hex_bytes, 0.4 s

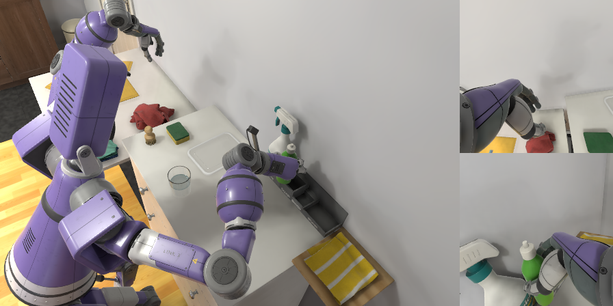R 203 775 681, 33 64 69, 90 0 -43, 42, tips 16 14 125, 24 69 126, 6 72 125, -10 43 55. L -263 685 1110, 7 100 -5, -52 0 -85, 32, tips 15 -23 124, 23 -70 126, 6 -70 125, -10 -40 66. Base. Camera 1955, 2 74 67, 100 -2 0

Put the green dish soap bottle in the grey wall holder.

86394D90E7D67FD829B6F800800800800800800800800800800800800800800800800800800AA7800800800800800800800800800800800800800800800
